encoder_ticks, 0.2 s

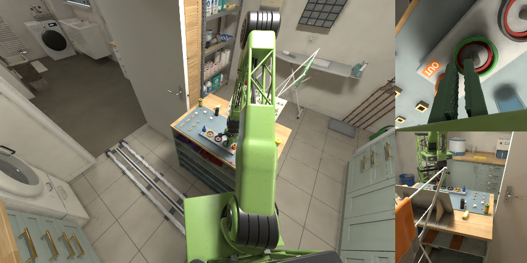R joints 14 53 139 0 -12 63, 570 -128 898, 0 0 -100, 98 22 0, 10. Torso joints 842. Base. Head -8 50. Camera 17 184 1759, 64 -9 -77, -14 -99 0
2207,2652,3633,2053,1909,2766,10,842,0,0,2048,1958,2616

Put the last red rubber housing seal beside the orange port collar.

2209,2645,3634,2050,1914,2768,10,842,0,0,2048,1959,2616
